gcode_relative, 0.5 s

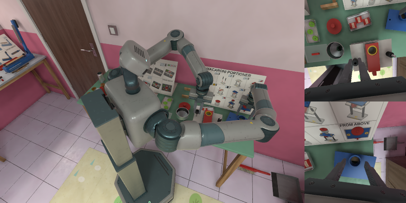R 755 -255 59, 0 0 -100, 34 -94 0, 69. L 427 -98 199, 0 0 -100, 57 -82 0, 21. Base. Camera -127 -495 987, 34 60 -73, 83 -56 -7

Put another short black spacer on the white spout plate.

T2 G91 G1 X0.5 Y0.3 Z-12.6 A0.0 B0.0 C0.0 S0.0
